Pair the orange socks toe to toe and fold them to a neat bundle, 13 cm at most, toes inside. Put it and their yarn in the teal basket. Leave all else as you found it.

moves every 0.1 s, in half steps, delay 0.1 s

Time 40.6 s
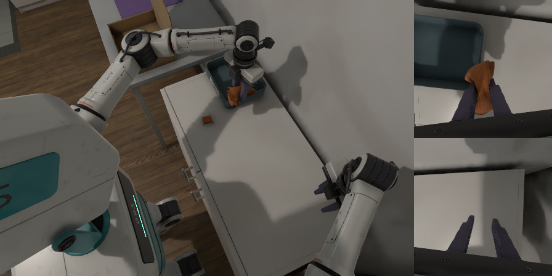C564 R575688289500600500522500402040e532627227 L519690389500600500558500418026e446632384

L499504610501538499500
L500502593501532499500
L501500554503520500500
L504500516
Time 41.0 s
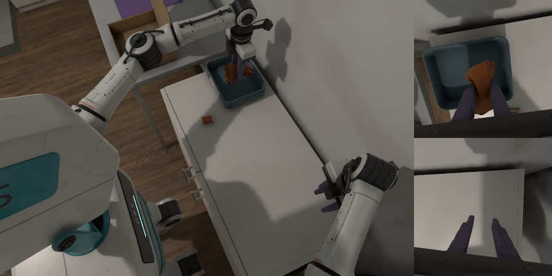C564 R575688289500600500522500402040e532627227 L519690408500600499538499407026e450632381

hold
hold
hold
hold
L503500500
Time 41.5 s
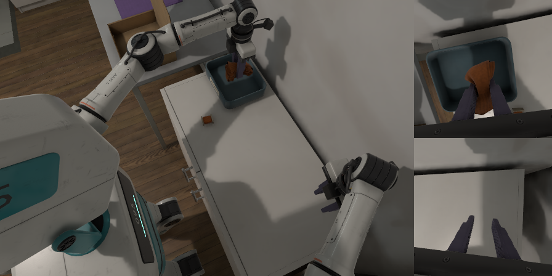C564 R575688289500600500522500402040e532627227 L519690408500600500537501407026e450632381

hold
hold
hold
L501522499
L501544499
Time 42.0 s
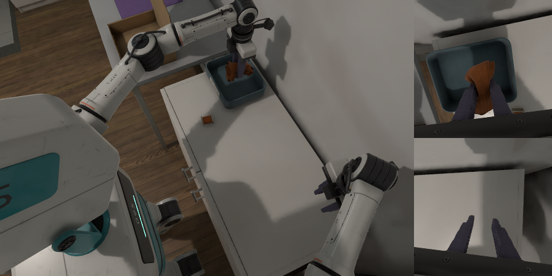C564 R575688289500600500522500402040e532627228 L519691409500600501537501407026e450633381

L500558500
L500558500499500499500
L500552500
L500546500
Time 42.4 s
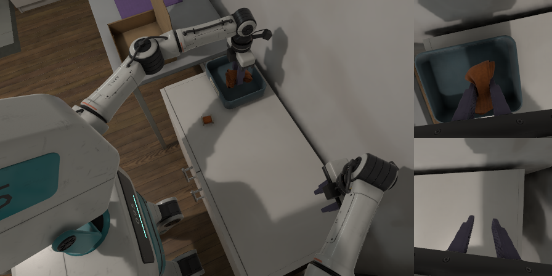C564 R575688289500600500522500402040e532627227 L520703408500600500537500407026e449639382

L500540500
L500532500500500500540
L501518501500500500540
L500506500500500500540
